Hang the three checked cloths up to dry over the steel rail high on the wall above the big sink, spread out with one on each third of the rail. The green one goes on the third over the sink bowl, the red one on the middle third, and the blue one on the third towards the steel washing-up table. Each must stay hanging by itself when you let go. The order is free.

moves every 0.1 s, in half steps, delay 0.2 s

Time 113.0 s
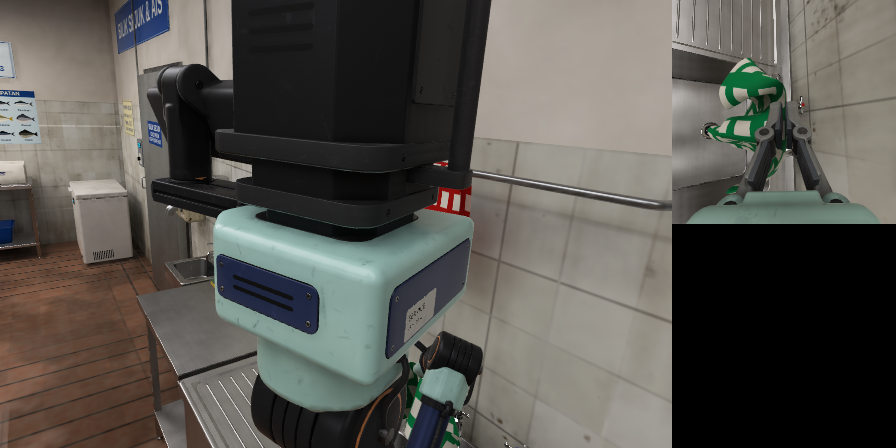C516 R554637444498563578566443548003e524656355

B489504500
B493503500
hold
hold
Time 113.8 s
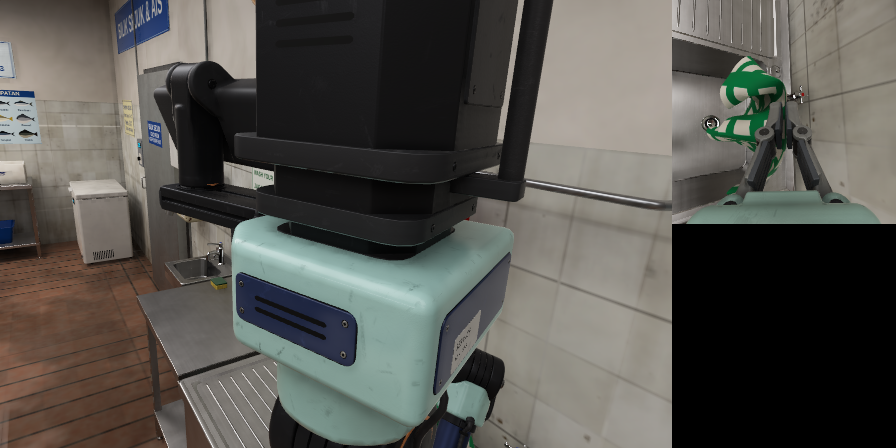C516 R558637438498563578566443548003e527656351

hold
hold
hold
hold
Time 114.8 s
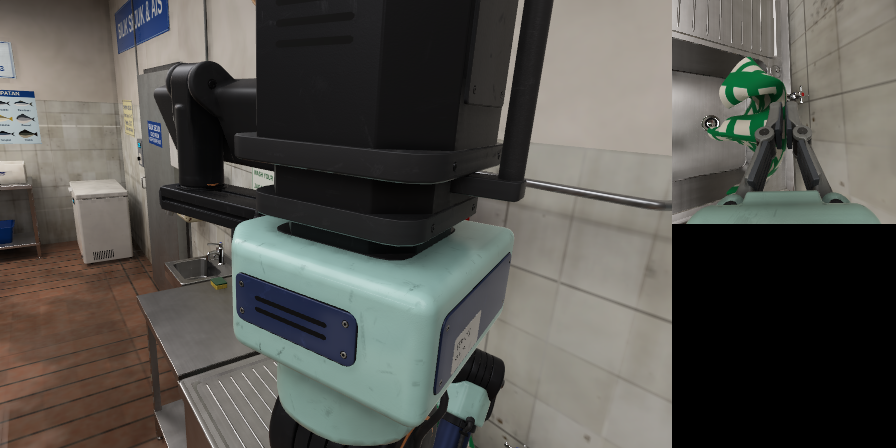C516 R558637438498563578566443548003e527656351

R523416495510500485500
R527398494515500481500
R530390494516500479500
R530390494515500481500
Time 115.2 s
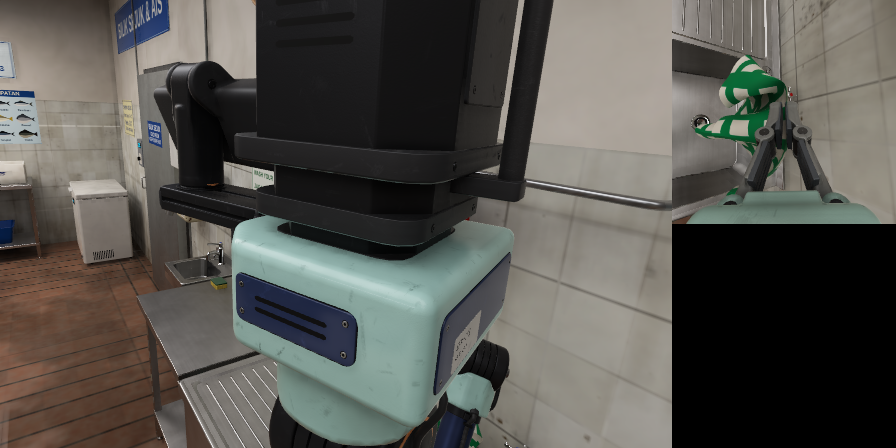C516 R561625437503558581562435545003e533652356

R530388494516500479500
R528390492516500479500
R527388494516500479500
R527388496515500481500
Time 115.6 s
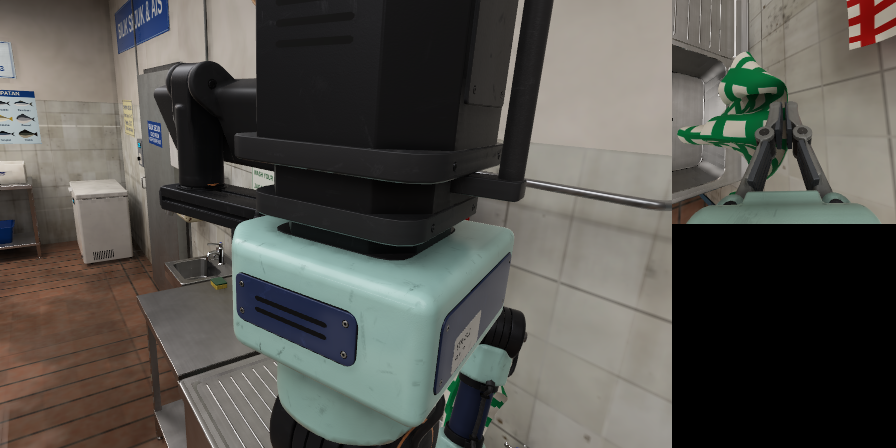C516 R568602435511548587551422536003e544644365

R526386495515500481500
R523386495515500481500
R521386496513500482500
R520386498513500482500
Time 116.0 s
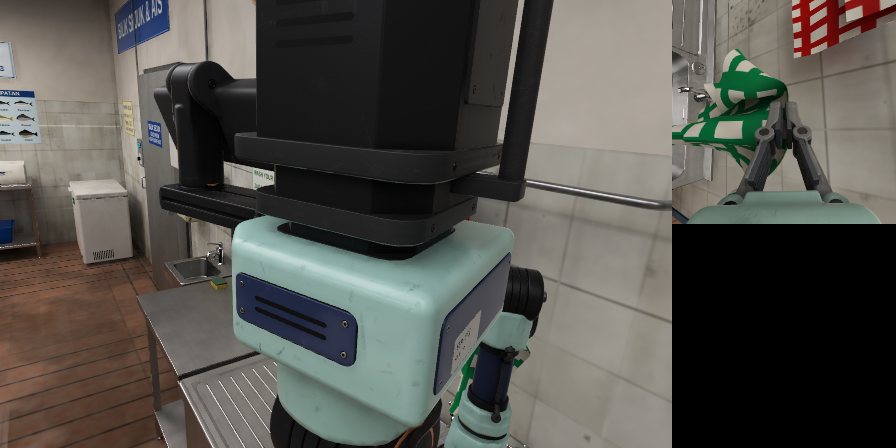C516 R573578434517537591539412528003e556631374

R517386498512500483500
R514384497513500485500
R510386499512500486500
R510386499512500486500
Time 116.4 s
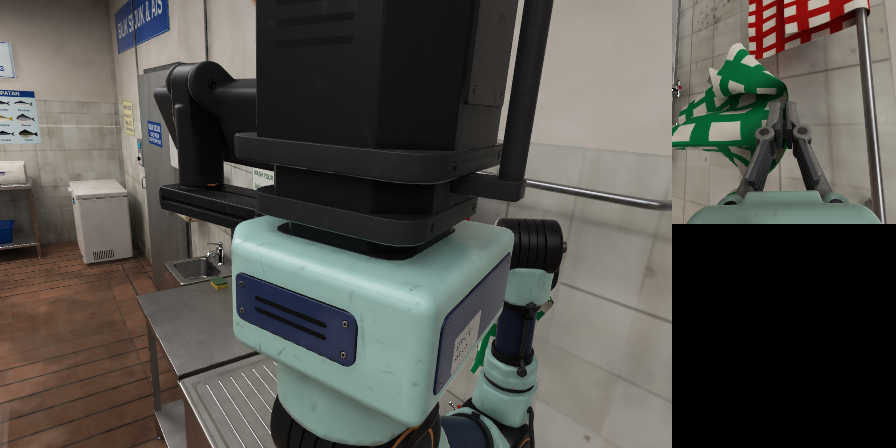C516 R577554434521527594528406521003e567613380

R508384500512500486500
R506388500510500488500
R504384502510500488500
R503384500509500489500
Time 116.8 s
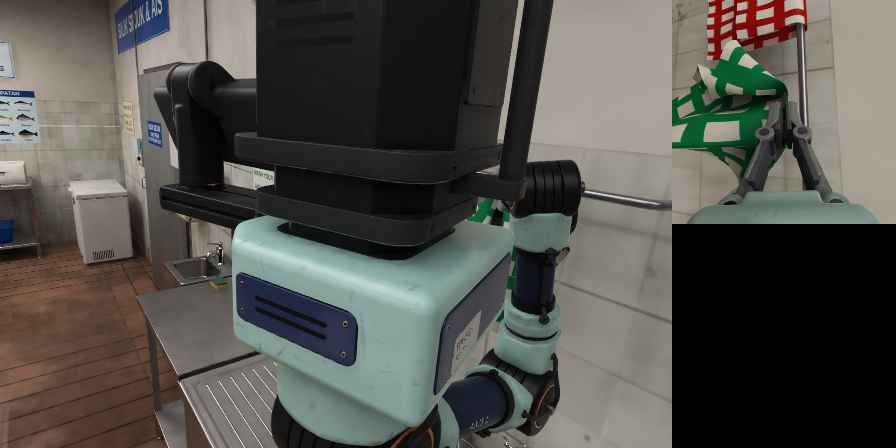C516 R579531434522518596518403514003e573593384

R503386500510502490500
R501384501510502490500
R501388501509500489500
R504386502509500489500
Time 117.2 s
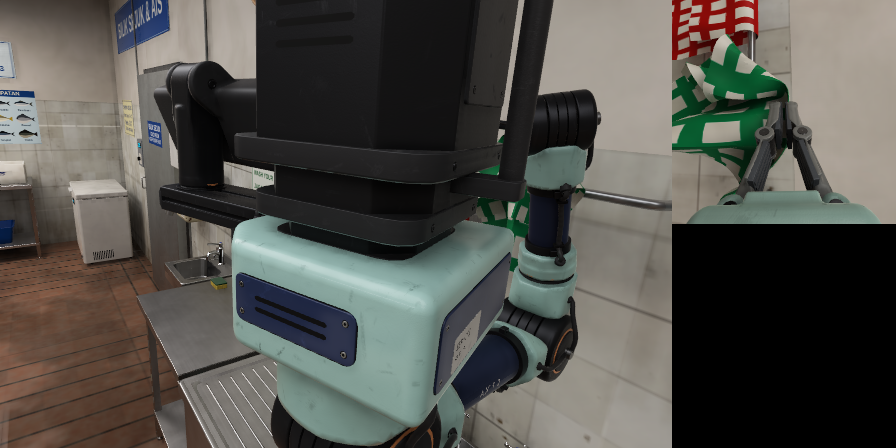C516 R579506434524511597511401508003e575573386

R511386506509500489500
R519394515509500492500
R538402528
R554418539
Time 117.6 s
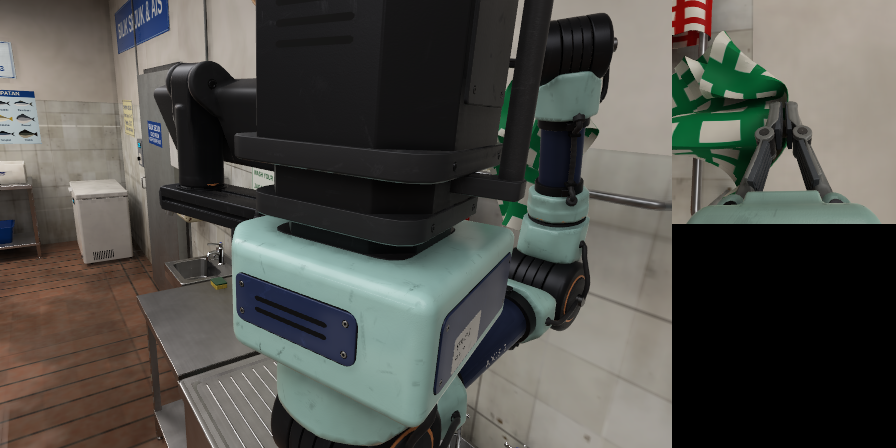C516 R581483435524505597504400504003e574553384

R572440553501502501500
R585462560498502504500
R589484564497502508500
R590496566496502510500
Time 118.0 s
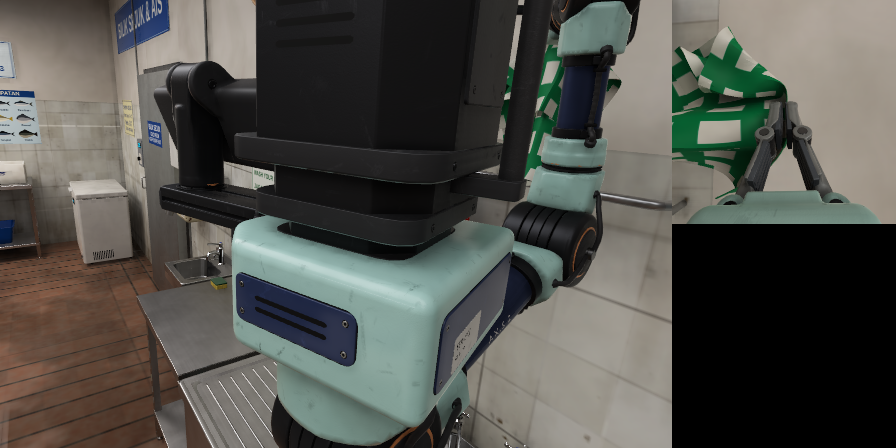C516 R593467444524505597504400504003e572538380

R577502554496502510500
R561502541496502507500
R535504522
hold
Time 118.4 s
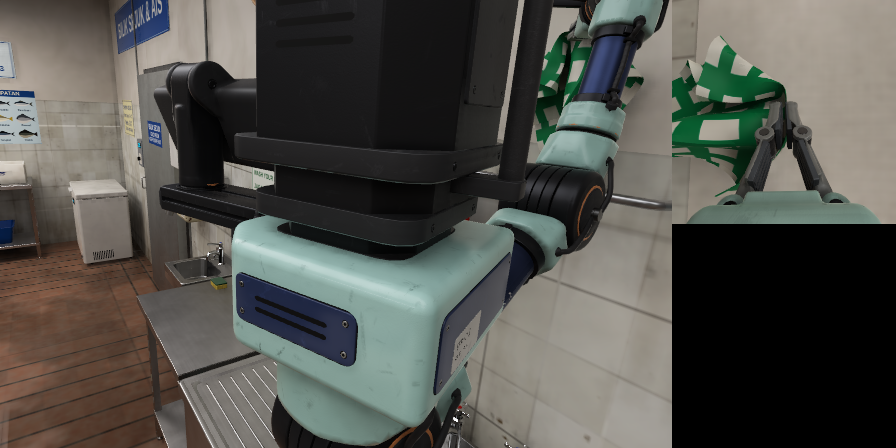C516 R610465456523510597511401508003e566524375

hold
hold
hold
hold
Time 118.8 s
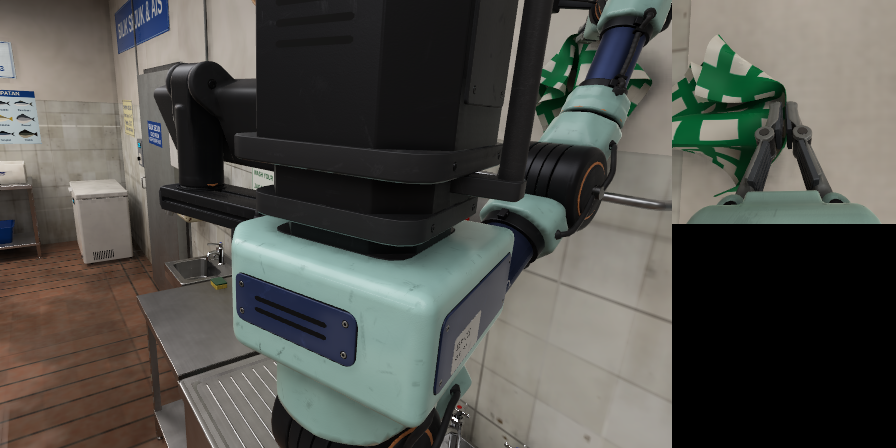C516 R612466458523511597511401509003e566523374

R500500503
hold
hold
hold
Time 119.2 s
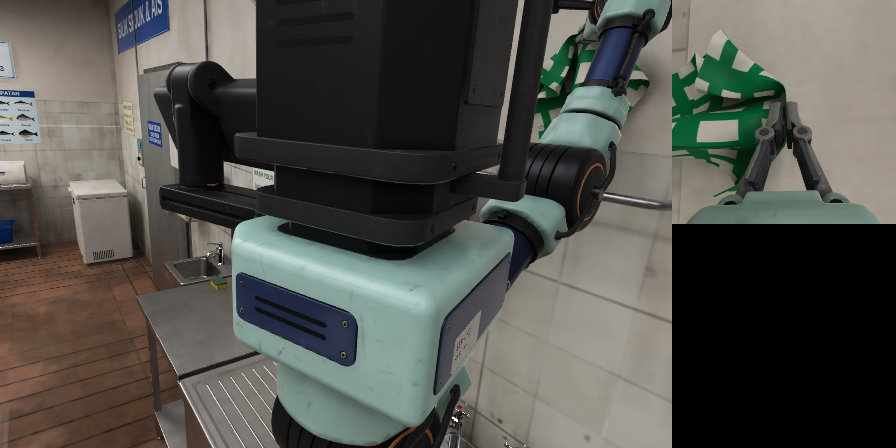C516 R612466458524511597511401508003e566523374

hold
hold
hold
hold
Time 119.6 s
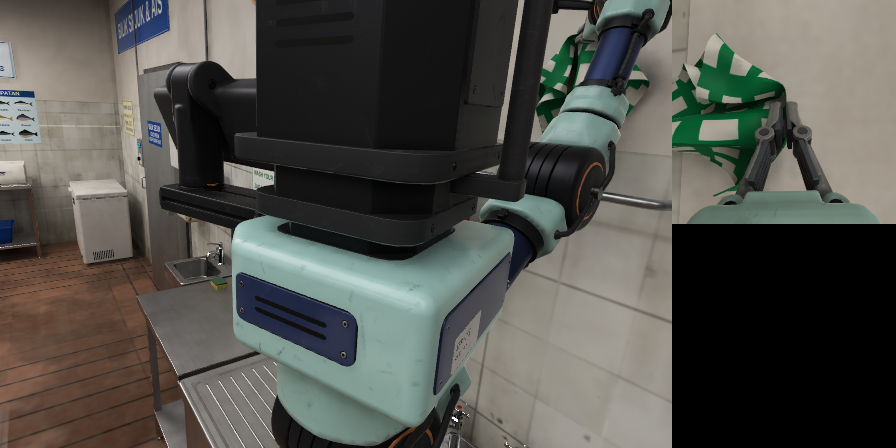C516 R612466458524511597511401508003e566523374

hold
hold
hold
hold
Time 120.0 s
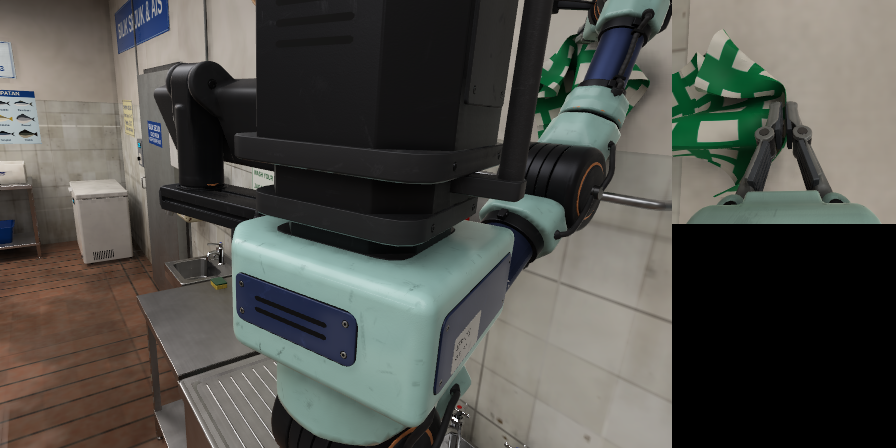C516 R612466458524511597511401508003e566523374

hold
hold
hold
hold
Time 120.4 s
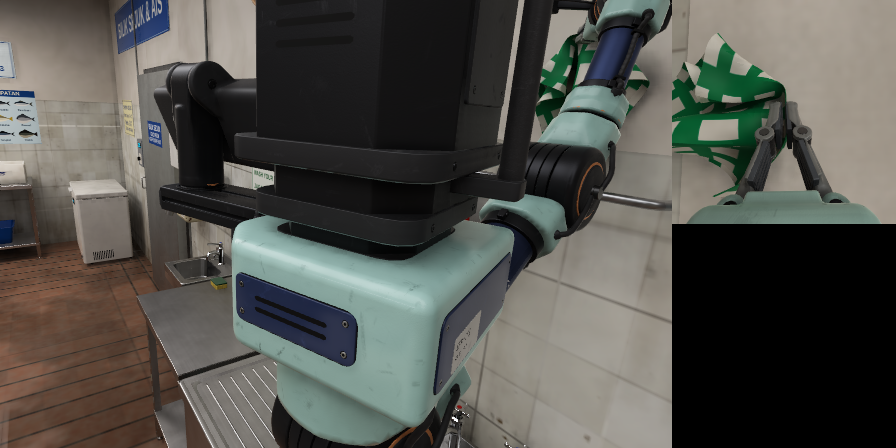C516 R612466458524511597511401508003e566523374

hold
hold
hold
hold
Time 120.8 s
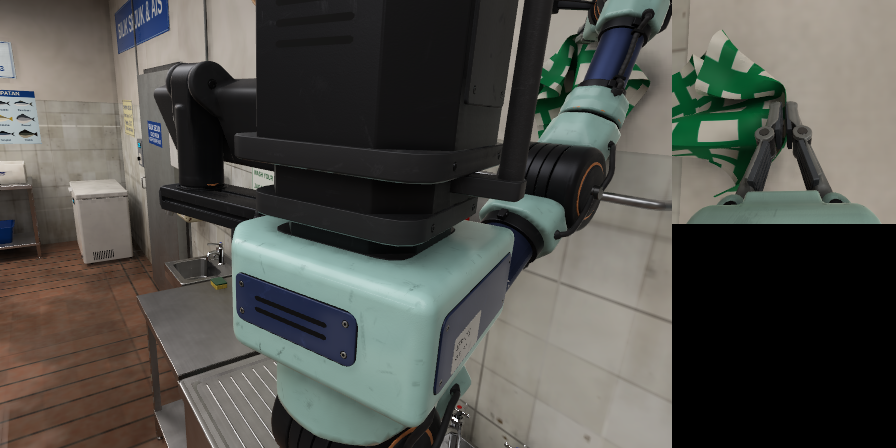C516 R612466458524511597511401508003e566523374

hold
hold
hold
hold
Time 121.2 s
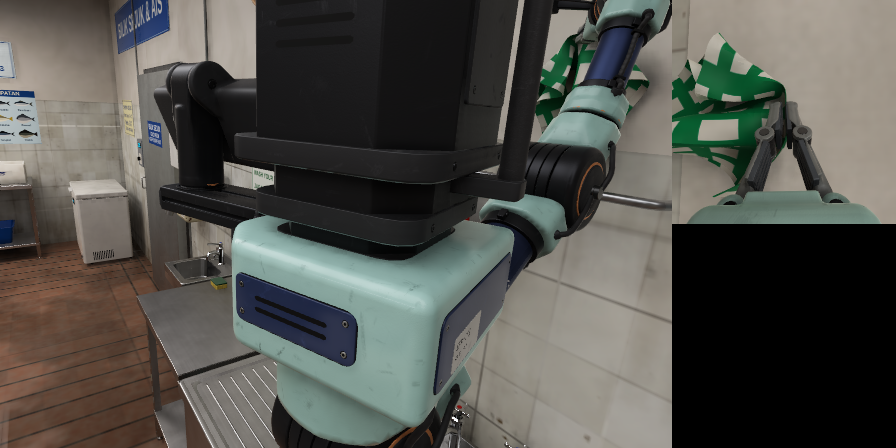C516 R612466458524511597511401508003e566523374

hold
hold
hold
hold
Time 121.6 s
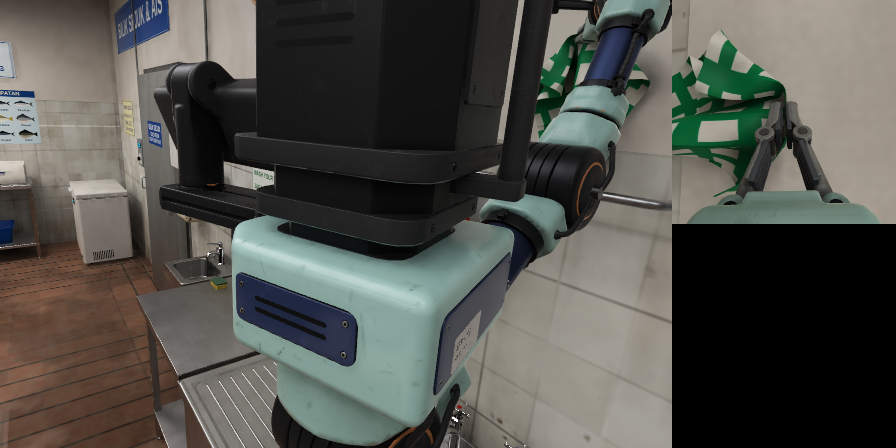C516 R612466458524511597511401508003e566523374

hold
hold
hold
hold
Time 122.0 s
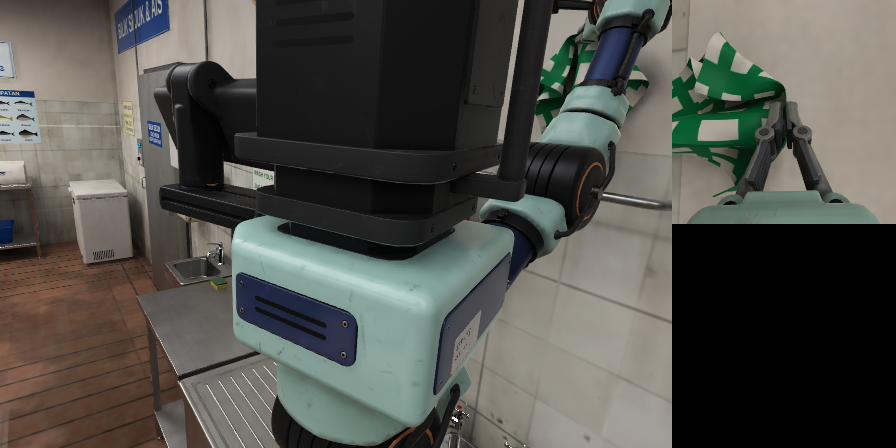C516 R612466458524511597511401508003e566523374

hold
hold
hold
hold
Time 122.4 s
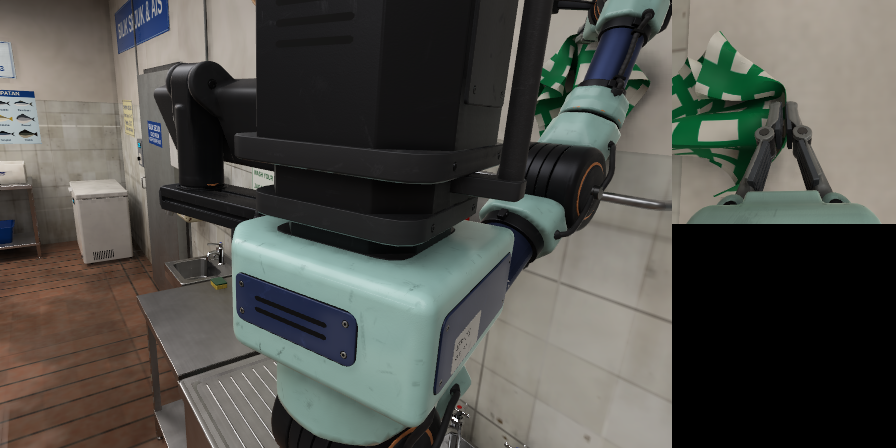C516 R612466458524511597511401508003e566523374

hold
hold
hold
hold
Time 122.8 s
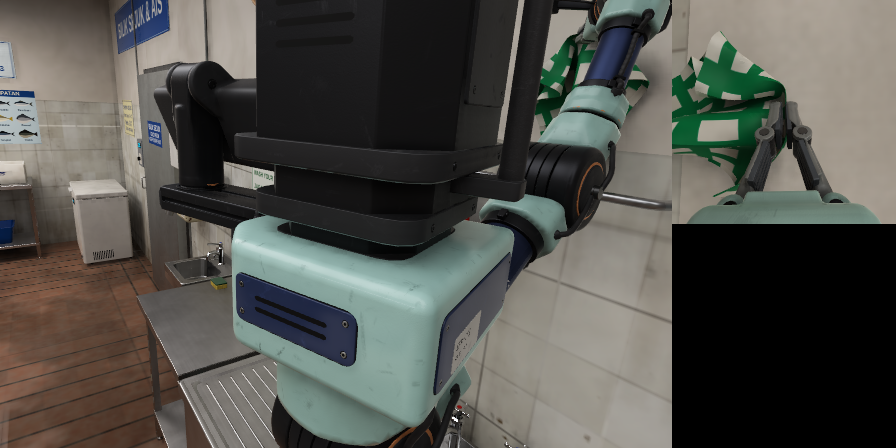C516 R612466458524511597511401508003e566523374

hold
hold
hold
hold
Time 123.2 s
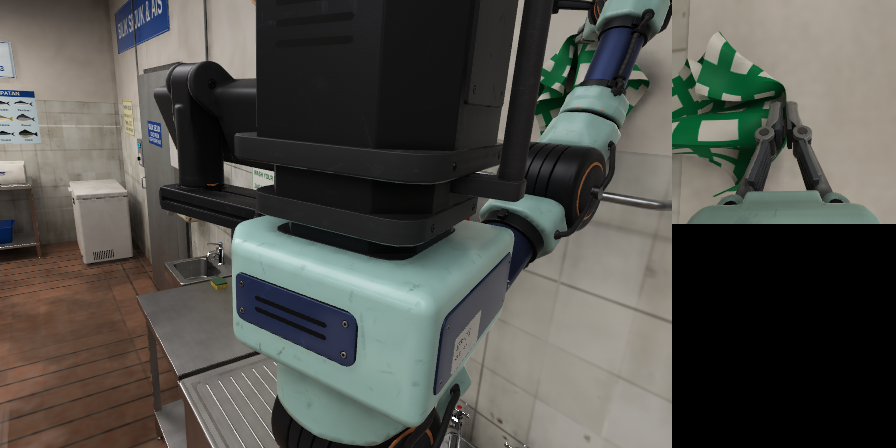C516 R612466458524511597511401508003e566523374

hold
hold
hold
hold
